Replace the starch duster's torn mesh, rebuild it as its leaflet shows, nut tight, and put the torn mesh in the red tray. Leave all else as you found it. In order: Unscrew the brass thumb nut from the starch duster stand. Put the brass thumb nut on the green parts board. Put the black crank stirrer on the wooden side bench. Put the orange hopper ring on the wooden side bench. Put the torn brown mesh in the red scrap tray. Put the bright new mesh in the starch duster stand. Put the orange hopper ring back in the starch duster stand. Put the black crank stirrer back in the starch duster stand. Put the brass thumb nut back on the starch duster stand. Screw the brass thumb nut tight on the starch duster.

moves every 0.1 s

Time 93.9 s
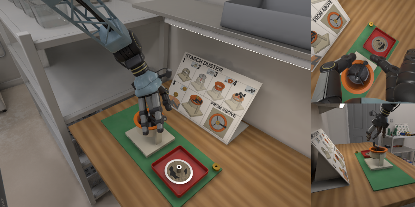C538 R509623397548586482468499405039t500468676i530622659m500530678r470623659e426490335

R542515473500491501500
R542517473500491501500
R541519474500492501500r500503497
R540520475500492501500
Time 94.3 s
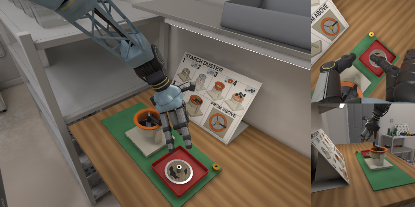C538 R527630385548587488480497402039t500468676i530622659m500530678r470623659e435494329

R539522475501491501500
R539524475501491500500
R537527476500492500500
R536530478500492501500
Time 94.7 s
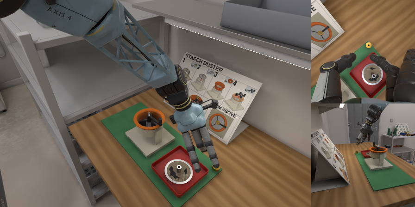C538 R544640375548588494492497400039t500468676i530622659m500530678r470623659e447502322

R532532480500492501500
R527534482500493500500
R517531489500494500500
R507524496
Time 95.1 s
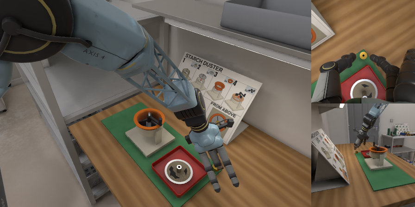C538 R555654367546589498503496400039t500468676i530622659m500530678r470623659e458512317

R502513499
R500505501500499499500
hold
hold
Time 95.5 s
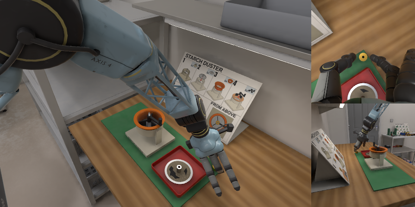C538 R556657367547588499505496400039t500468676i530622659m500530678r470623659e460514318

hold
R499511499
R499520498
R499520499
